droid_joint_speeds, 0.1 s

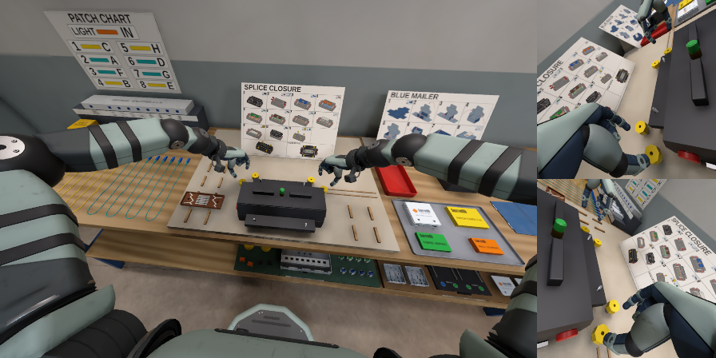R joints 127 39 44 98 25 -15 -59, 560 -149 118, -5 10 -99, 78 62 2, 27, tips 13 12 104, 13 67 105, 6 36 62, -8 34 55. L joints 124 41 50 97 29 -14 -64, 562 151 119, -3 -10 -99, -77 64 -4, 27, tips 13 -12 104, 13 -66 105, 5 -37 62, -8 -34 55. Torso joints 672. Base. Head 6 49. Camera 133 8 583, 65 7 -75, 10 -99 0

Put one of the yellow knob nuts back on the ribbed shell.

[-0.17, -0.15, -0.16, -0.16, -0.16, -0.03, -0.47, 0.67, 0.000, 0.000, 0.000, 0.000, 0.000, 0.000, 0.000, 0.000, 0.000, 0.000, 0.000, 0.000, -0.19, -0.15, -0.16, -0.14, -0.20, -0.01, -0.49, 0.66, 0.000, 0.000, 0.000, 0.000, 0.000, 0.000, 0.000, 0.000, 0.000, 0.000, 0.000, 0.000, 0.001, 0.000, 0.000, 0.00, 0.00, 0.00]
